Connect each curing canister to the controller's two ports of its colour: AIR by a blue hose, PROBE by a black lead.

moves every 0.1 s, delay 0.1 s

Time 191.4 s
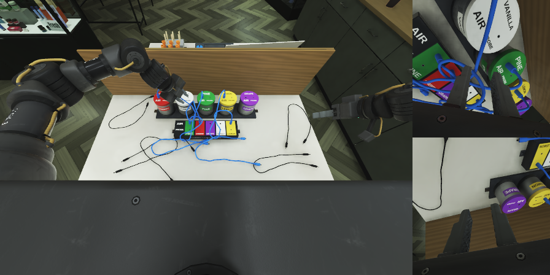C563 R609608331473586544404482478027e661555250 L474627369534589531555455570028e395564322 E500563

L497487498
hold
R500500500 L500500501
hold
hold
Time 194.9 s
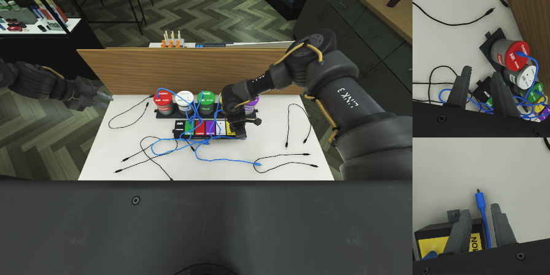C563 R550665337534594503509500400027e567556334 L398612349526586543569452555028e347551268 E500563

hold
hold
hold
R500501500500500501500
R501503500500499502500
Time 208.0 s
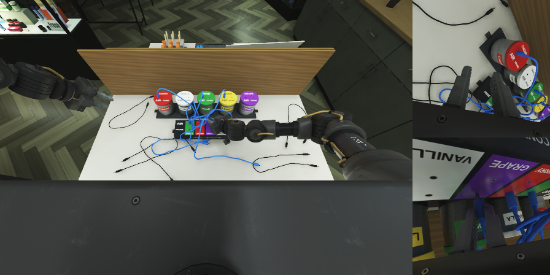C563 R506659359450558564420498440011e604598310 L398613349526586543569452555028e347551268 E500563

R500504498
R499504499
R500504500
hold
hold
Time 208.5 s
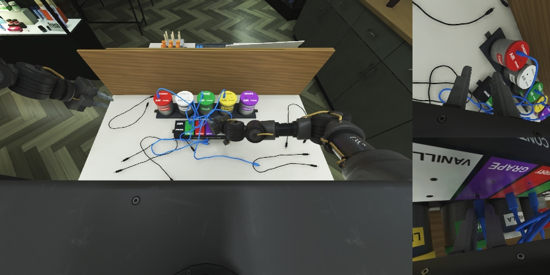C563 R506659359451559564420499440011e604598310 L398613349526586543569452555028e347551268 E500563

R500504500499501500500
R501504500
R501504500499501499500
R501505500498500499500
R501506500498500498500
R501507499
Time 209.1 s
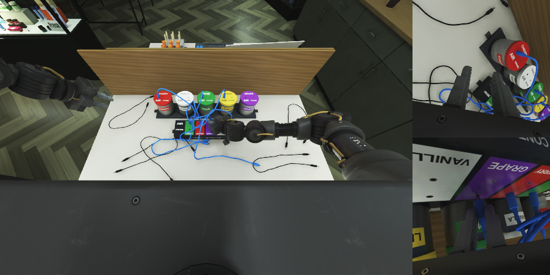C563 R506659359451559564419498441011e604598310 L398613349526586543569452555028e347551268 E500563

R501508499498500499500
hold
hold
R501507499498500498500
R501506499
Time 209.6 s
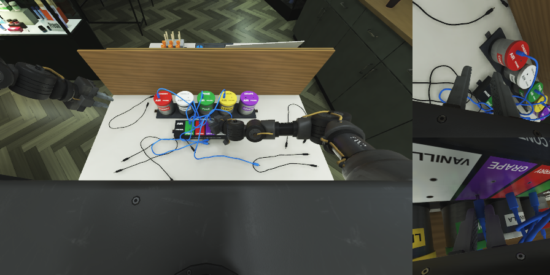C563 R506659359452560564419498441011e604598311 L398613349526586543569452555028e347551268 E500563

R501505499
hold
R501504499
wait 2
R500504500
R499505501
hold
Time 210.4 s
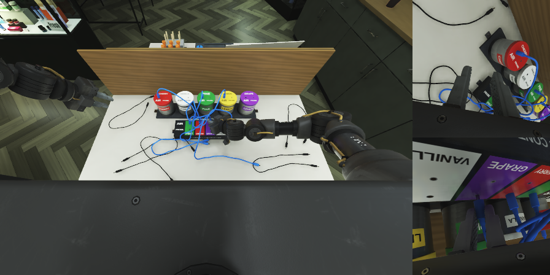C563 R506659359452561563419498441011e603598311 L398613349526586543569452555028e347551268 E500563

R499504502
R499504503
R499504504
hold
R500504505
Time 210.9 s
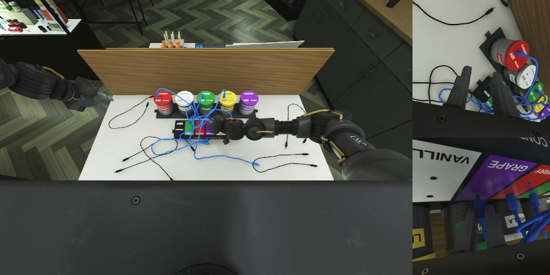C563 R506659359452562563419498441011e603597312 L398612349526586543569452555028e347551268 E500563

hold
R501504505
hold
R501503504
R502503502
R502504501500500500500
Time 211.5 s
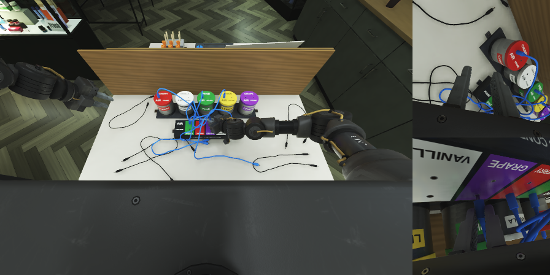C563 R506659359452562562420497441011e604597311 L398613349526586543569452555028e347551268 E500563

R502504500500499500500
R502504499
R502504498
hold
R501504498
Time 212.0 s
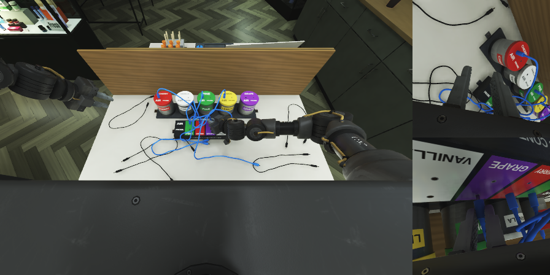C563 R506659359451561563420497440011e605598310 L398613349526586543569452555028e347551268 E500563

R502504498
R502504497499499499500
R502505496
R501504496
R501505498
hold
